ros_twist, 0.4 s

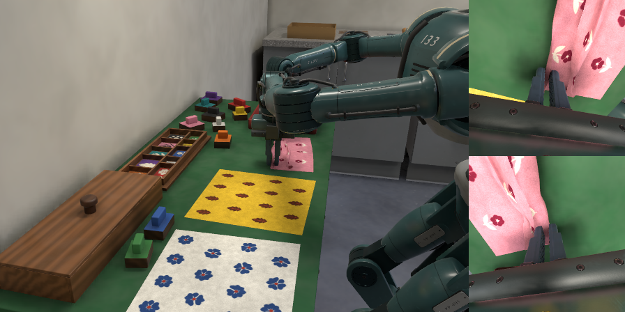R 460 -232 13, 0 1 -100, 99 11 0, 9. L 441 -48 13, -1 0 -100, -100 -9 1, 9. Base. Camera 279 1020 490, 22 -89 -40, -97 -24 0

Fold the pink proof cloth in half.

right_twist: {linear: {x: -0.001, y: 0.002, z: 0.000}, angular: {x: 0.00, y: 0.00, z: 0.00}}
right_gripper: {position: 0.006}
left_twist: {linear: {x: 0.000, y: 0.000, z: 0.000}, angular: {x: 0.00, y: 0.00, z: 0.00}}
left_gripper: {position: 0.006}
cmd_vel: {linear: {x: 0.000, y: 0.000}, angular: {z: 0.000}}
